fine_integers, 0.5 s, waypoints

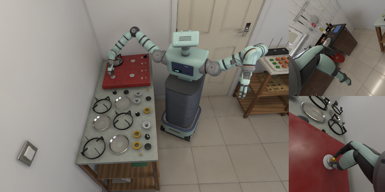R 310 -636 87, 0 0 -100, 100 4 0, 9, tips 14 24 104, 14 53 106, 5 38 52. L 400 426 385, 0 0 -100, -97 -25 0, 81, tips 13 10 103, 18 -89 104, 3 -90 105. Base. Camera 1217 329 1118, -56 -39 -73, -48 87 -9
31000,-63646,8660,21811,22604,-63,864,1420,2436,10446,1395,5311,10582,522,3808,5214,39955,42629,38504,-24857,19153,21,8060,1271,1034,10331,1780,-8904,10426,346,-8953,10525,0,0,0

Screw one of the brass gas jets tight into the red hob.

30919,-63572,8660,15166,27508,-72,808,1322,2442,10446,1344,5488,10583,523,3677,6004,39955,42674,38481,-24868,19161,6,8060,1271,1034,10331,1780,-8904,10426,346,-8953,10525,-1,2,-2
